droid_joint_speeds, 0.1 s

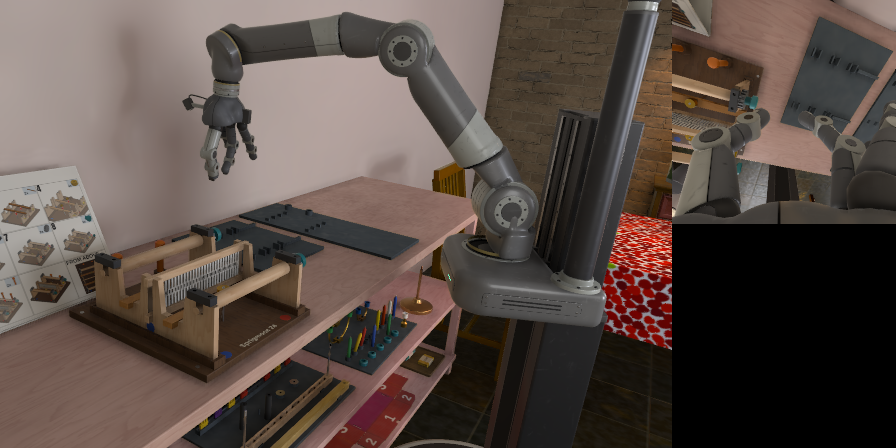R joints -1 34 -16 68 -20 89 62, 711 -111 257, 7 -6 -100, -20 -98 4, 39, tips 0 -32 176, 30 125 157, 0 30 178, -30 124 157. Torso joints 719. Base. Camera 374 1137 543, 4 -95 -30, -99 -7 9

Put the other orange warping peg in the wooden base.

done
